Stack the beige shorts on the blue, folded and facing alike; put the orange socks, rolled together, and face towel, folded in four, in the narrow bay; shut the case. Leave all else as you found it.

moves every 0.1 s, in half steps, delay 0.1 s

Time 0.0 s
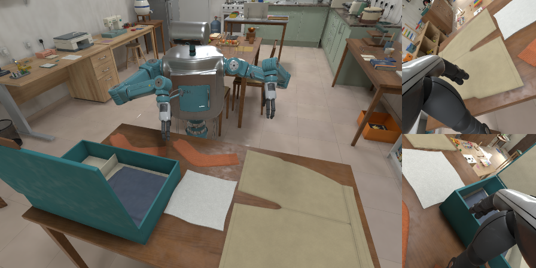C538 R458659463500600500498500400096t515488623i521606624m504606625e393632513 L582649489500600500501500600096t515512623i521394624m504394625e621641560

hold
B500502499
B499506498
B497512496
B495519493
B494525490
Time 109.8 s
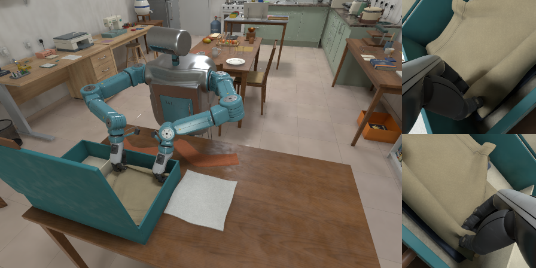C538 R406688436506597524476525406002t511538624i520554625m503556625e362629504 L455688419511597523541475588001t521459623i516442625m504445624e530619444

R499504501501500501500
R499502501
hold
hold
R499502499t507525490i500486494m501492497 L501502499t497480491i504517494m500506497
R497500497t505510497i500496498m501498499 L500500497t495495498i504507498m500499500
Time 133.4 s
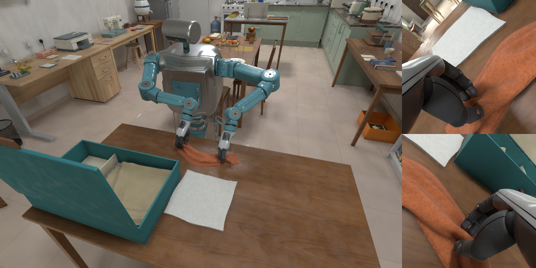C538 R474696482500600500444500417022t515528625i521565626m504565626e424640538 L525696455500600500534500594021t515471624i521435625m504435625e590622517

hold
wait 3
Rt500497500i500503500m500504500 L501498499t500504500i500496500m500497500
hold
hold
hold
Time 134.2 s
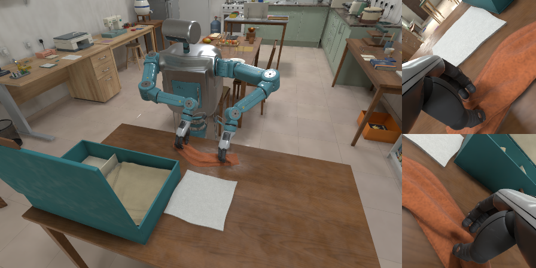C538 R474696482500600500444500417034t515523625i521571626m504571626e424640538 L525696455500600500534500594034t515478624i521428625m504429625e590622517

hold
hold
Rt501496500i500504500m500503500 Lt501503500i500497500m500496500
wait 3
Rt500499500 Lt500501500
hold
Rt500496500i500504500m500504500 Lt500504500i500496500m501496500
hold
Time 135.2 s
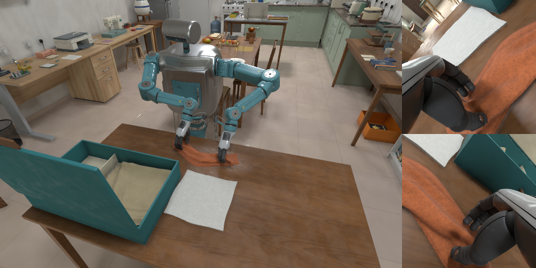C538 R474696482500600500444500417043t515518625i521576626m504575626e424640538 L525696455500600500534500594042t515482624i521425625m504424626e590622517

R501498501 L500498500m500497500
hold
Rt500496500i500504500m501504500 Lt500504500i500496500m500496500
Lt500504500
hold
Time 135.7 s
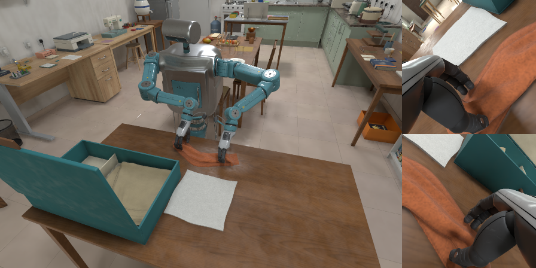C538 R474695482500600500444500417051t515514625i521580626m504580626e424640538 L525695455500600500534500594051t515486624i521420625m504420626e590622517

hold
R500498500t500497500i500502500m500502500 L500498500t500503500i500498500m500498500
R500496500 L500496500
R500492500t500496500i500503500m500503500 L500492500t500504500i500497500m500497500
R499488499 L500488500
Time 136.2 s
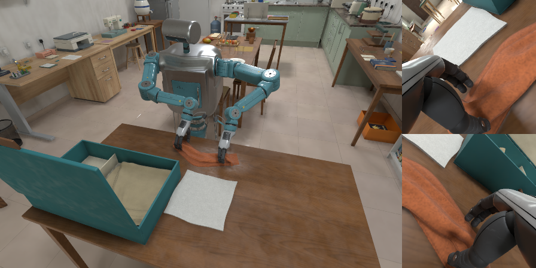C538 R474695482500600500444500417060t515509625i521584626m505584626e424640538 L525695455500600500534500594060t515491624i521416625m504416626e590622517

R500484500 L501484501i500498500
R501480501 L501480504
R501476504 L501476504
R501472507 L501470507
R504466510 L504464510
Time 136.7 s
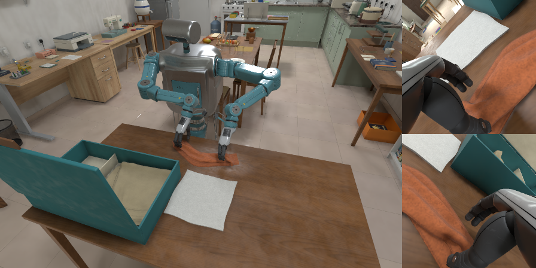C538 R474690482500600500444500417064t515507625i521586626m504586626e423638537 L525690456500600500534500594064t515493624i521414625m504414626e592621518

R505458514 L504460513
R505454514 L505456514
R506450516e497466494 L506450516
R504460513e499464496 L505458512
R501480507 L502480509
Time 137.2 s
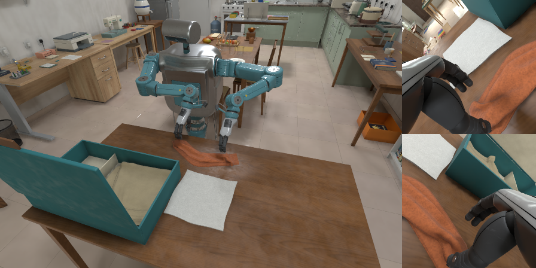C538 R475678486500600499444499417064t515507625i521586626m504586626e422632536 L526678460500600500534500594064t515493624i521414625m504414626e595619522

hold
hold
R501500499 L500500497
hold
hold
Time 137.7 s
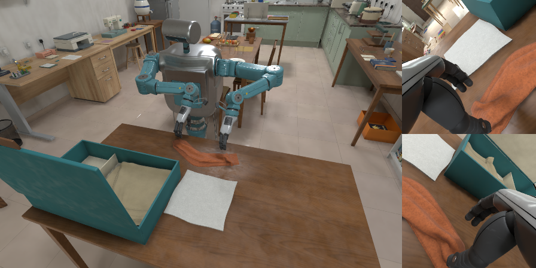C538 R475677486500600500444500417064t515507625i521586626m504586626e422630536 L527677460500600500534500594064t515493624i521414625m504414626e596619523

R499500501 L500500500
R497500503 B500501500
R496500501 B500502500
R496500501 B501503500
R493500504 B501504500
R491502505 B501505500
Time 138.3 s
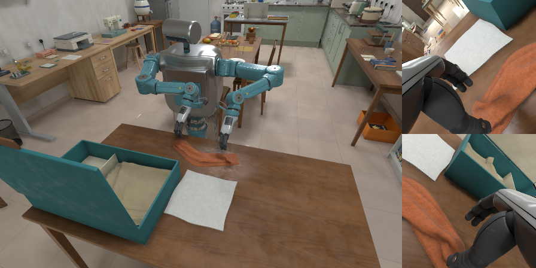C538 R476677486500600500444500417064t515507625i521586626m504586626e422630536 L527677460500600500534500594064t515493624i521414625m504414626e596619523

R491500505 B501505500
R490500507 B501506500
R487500506 B501507500
R485500508 B501507500
R485500508 B501508500
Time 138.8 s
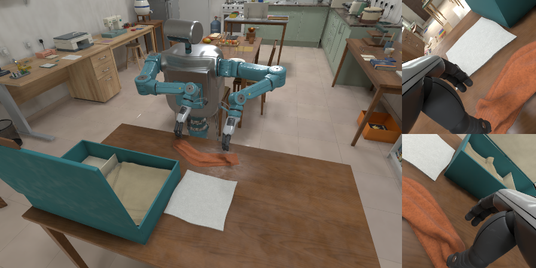C538 R475677486500600499444500417064t515507625i521586626m504586626e422630535 L530677458500600500534500594064t515493624i521414625m504414626e599619521

R484500509 B502509500
R481500509 B502510500
R481500509 B502510500
R480500510 B502511500
R480500513 B502511500
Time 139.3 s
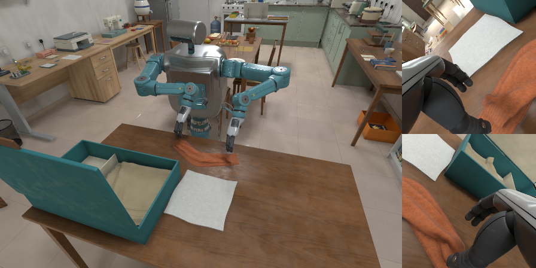C538 R475677486500600499444499417064t515507625i521586626m504586626e421631533 L534677456500600500534500594064t515493624i521414625m504414626e604619519

R478500512 B502512500
R477500513 B502513500
R475500514 B502513500
R475500514e473496506 B503513500
R472500514e473494506 B503514500
